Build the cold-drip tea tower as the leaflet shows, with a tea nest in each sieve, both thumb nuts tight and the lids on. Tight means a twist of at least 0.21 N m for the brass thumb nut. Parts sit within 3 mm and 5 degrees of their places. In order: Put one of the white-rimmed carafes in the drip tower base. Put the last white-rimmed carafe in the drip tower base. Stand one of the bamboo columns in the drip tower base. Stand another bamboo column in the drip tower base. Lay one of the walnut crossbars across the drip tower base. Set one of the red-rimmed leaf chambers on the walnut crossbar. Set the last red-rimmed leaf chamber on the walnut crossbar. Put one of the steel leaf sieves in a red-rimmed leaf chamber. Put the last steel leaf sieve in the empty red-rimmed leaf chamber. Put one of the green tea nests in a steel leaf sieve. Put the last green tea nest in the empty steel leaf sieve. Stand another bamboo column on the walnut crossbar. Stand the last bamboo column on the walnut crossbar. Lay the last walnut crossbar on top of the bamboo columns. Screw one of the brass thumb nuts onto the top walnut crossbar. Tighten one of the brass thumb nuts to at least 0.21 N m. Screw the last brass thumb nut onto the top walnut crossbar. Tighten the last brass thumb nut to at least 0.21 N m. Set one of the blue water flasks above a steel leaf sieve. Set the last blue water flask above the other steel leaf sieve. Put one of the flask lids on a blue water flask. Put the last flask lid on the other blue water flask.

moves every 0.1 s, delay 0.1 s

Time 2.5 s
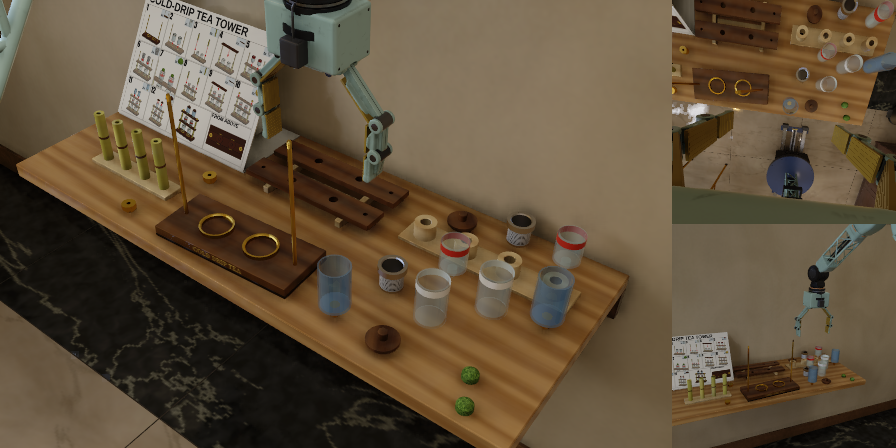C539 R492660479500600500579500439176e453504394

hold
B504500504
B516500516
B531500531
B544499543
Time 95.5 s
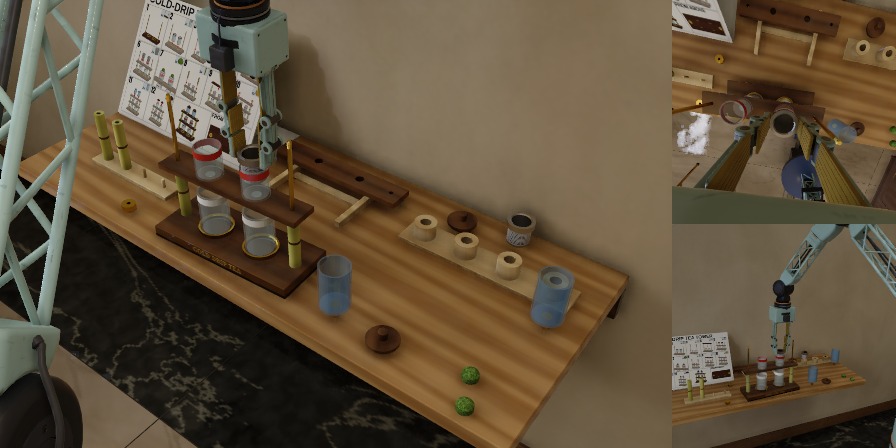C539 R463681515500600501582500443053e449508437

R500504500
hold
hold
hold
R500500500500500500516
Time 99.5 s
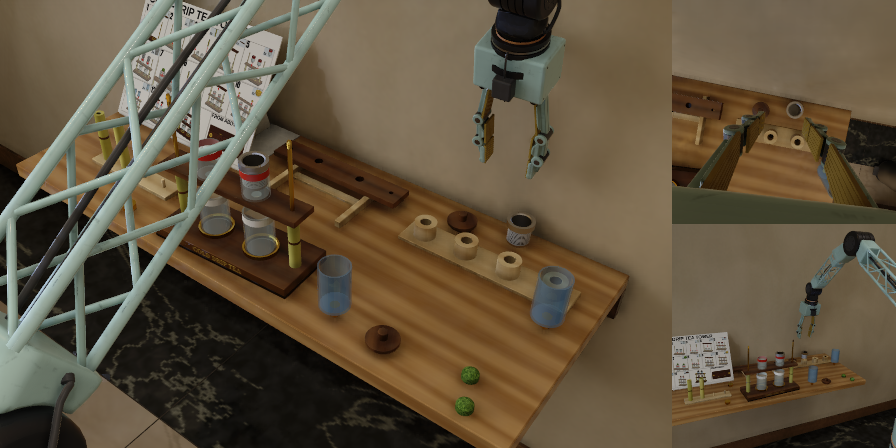C539 R579696525510598516582501443076e513542437

R522548502504500497500
R514544501
R507534500502500497500
R502522500502500497500
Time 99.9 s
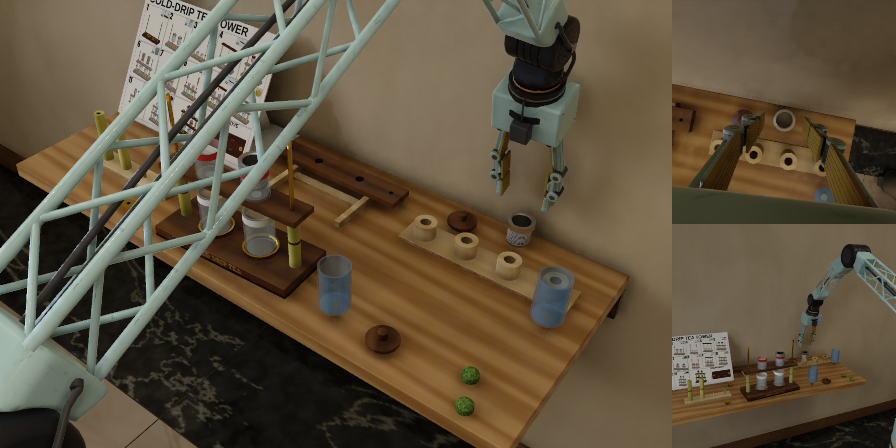C539 R586712526512598518582501443076e519552439

R499509499
R499504499
hold
hold
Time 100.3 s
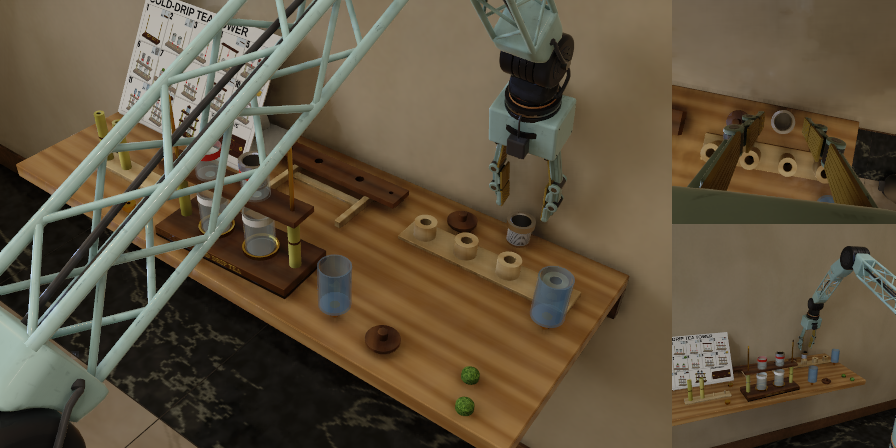C539 R586716526514597520582500443076e520555440

R500506500
R500512500
R500519500
R500521500
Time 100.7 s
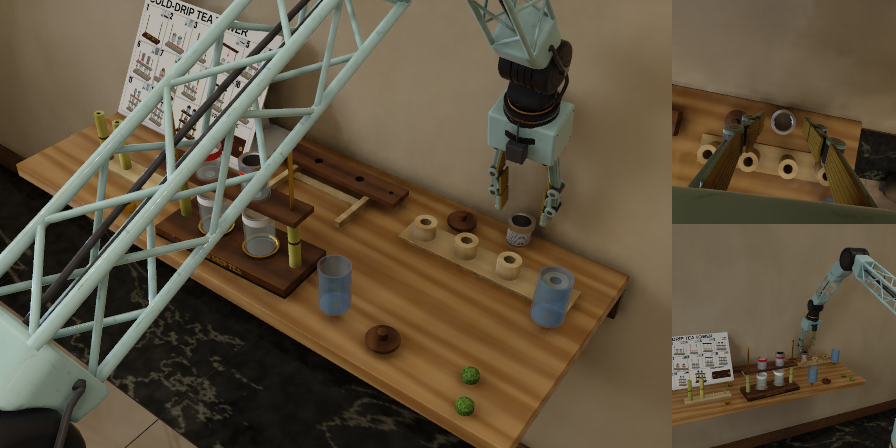C539 R586720526514597520582500443076e520557441

R500518500
R500512500
R500504500
hold
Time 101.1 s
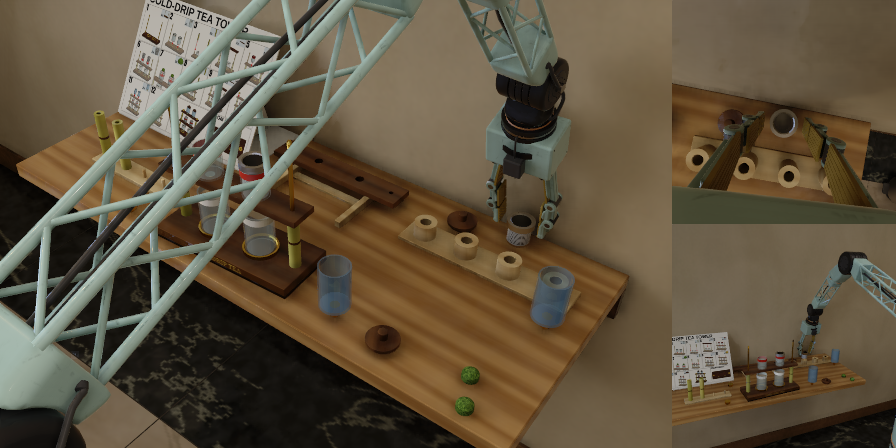C539 R586726526514597520582500443076e522562443

hold
R500500500500500500467
hold
hold
hold
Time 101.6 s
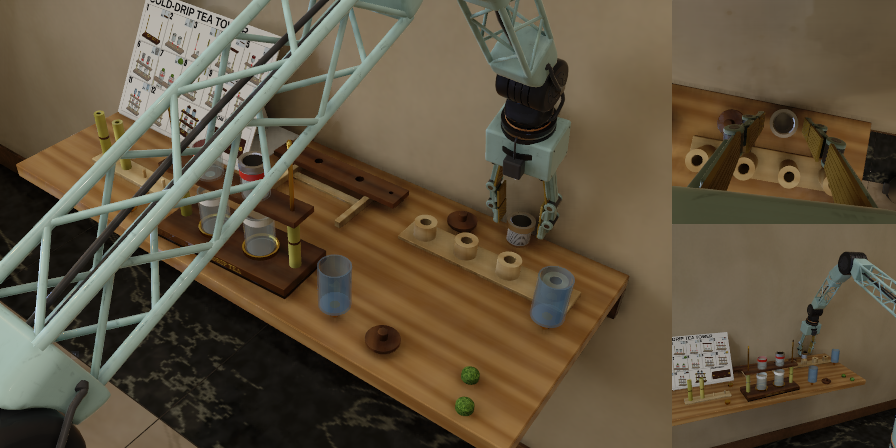C539 R586726526514597520582500443066e522562443

hold
hold
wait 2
R500494500
R499485500
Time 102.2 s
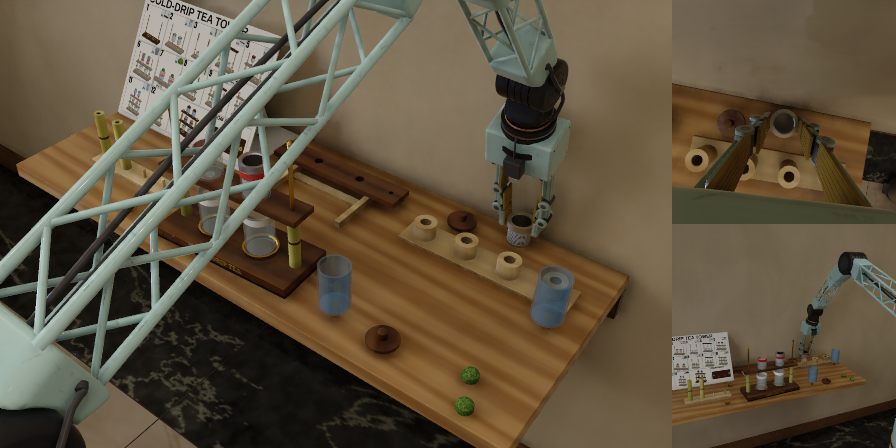C539 R586726526514597520582500443052e522562443

R497471500
R493461500
R484455500
R475454500
